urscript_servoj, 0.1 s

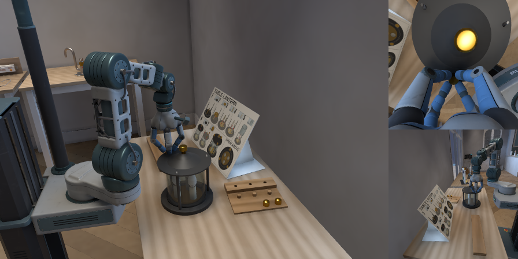R joints 40 -96 -4 124 0 60 -125, 348 129 194, 0 0 -100, -100 -1 0, 18, tips 0 -18 157, 19 0 157, 0 19 157, -18 0 157. Torso joints 591. Base. Camera 307 -974 785, 12 90 -43, 99 -15 -5
servoj([0.7038, -1.6741, -0.0638, 2.1566, -0.0025, 1.0473, -2.1814])
rq_move(227)
set_thumb([0.000, -0.018, 0.157])
set_index([0.019, 0.000, 0.157])
set_middle([0.000, 0.019, 0.157])
set_ring([-0.018, 0.000, 0.157])
set_torso([0.591])
set_base([0.000, 0.000, 0.0000])

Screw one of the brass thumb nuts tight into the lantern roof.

servoj([0.7015, -1.6743, -0.0650, 2.1580, -0.0001, 1.0468, -1.6925])
rq_move(251)
set_thumb([0.000, -0.003, 0.150])
set_index([-0.005, 0.000, 0.144])
set_middle([0.000, -0.005, 0.144])
set_ring([0.003, 0.000, 0.145])
set_base([0.000, 0.000, 0.0001])
